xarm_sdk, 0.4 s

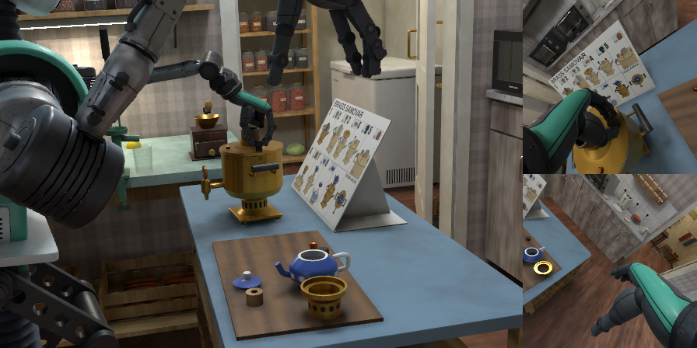R 366 -470 468, 1 0 -100, 100 1 1, 96, tips 15 -12 123, 21 106 124, 4 106 125, -13 107 122, -28 104 102. L 610 282 219, 0 0 -100, -100 8 0, 17, tips 14 -30 124, 24 -62 125, 6 -62 125, -10 -43 55, -22 -42 51. Base. Camera -4 -1128 546, 39 88 -26, 91 -41 -5
right.set_servo_cartesian([365.8, -470.4, 467.5, 179.7, -0.1, 90.5])
right.set_gripper_position(850)
right.move_thumb(14.9, -12.0, 123.1)
right.move_index(21.1, 105.6, 124.2)
right.move_middle(3.9, 106.3, 125.3)
right.move_ring(-12.5, 106.7, 121.6)
right.move_little(-28.2, 104.4, 102.2)
left.set_servo_cartesian([609.6, 282.0, 219.0, -179.9, 0.1, -94.5])
left.set_gripper_position(150)
left.move_thumb(14.1, -29.7, 123.9)
left.move_index(23.8, -61.9, 125.3)
left.move_middle(5.7, -61.5, 125.2)
left.move_ring(-10.0, -43.2, 55.5)
left.move_little(-21.8, -41.6, 51.0)
base.move(0.0, 0.0, 0.0)

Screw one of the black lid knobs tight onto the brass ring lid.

right.set_servo_cartesian([366.0, -470.1, 467.5, 179.7, -0.1, 90.5])
left.set_servo_cartesian([610.0, 282.5, 218.7, -179.9, 0.1, -94.6])
left.set_gripper_position(236)
left.move_thumb(16.1, -23.2, 124.0)
left.move_index(23.9, -69.1, 125.3)
left.move_middle(5.7, -68.5, 124.9)
left.move_ring(-10.0, -42.4, 57.3)
left.move_little(-21.6, -41.1, 52.5)
base.move(0.0, 0.2, 0.0)
